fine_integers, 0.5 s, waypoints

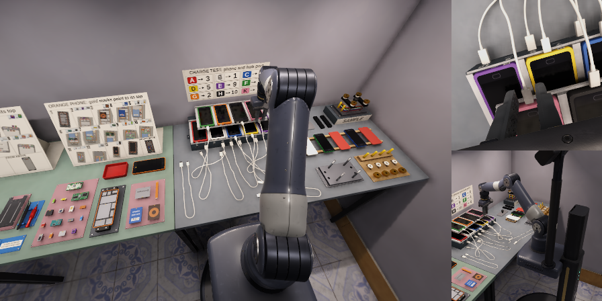R 639 -154 137, 0 0 -100, -1 100 0, 23. Base. Head -11 52. Camera 16 139 735, 60 -12 -79, -19 -98 0
63861,-15434,13722,176,-31373,-14,2331,0,0,0,-1898,9088

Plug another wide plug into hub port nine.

50745,-12446,12000,9074,-29990,-23,2331,-5,1,0,-1909,9083
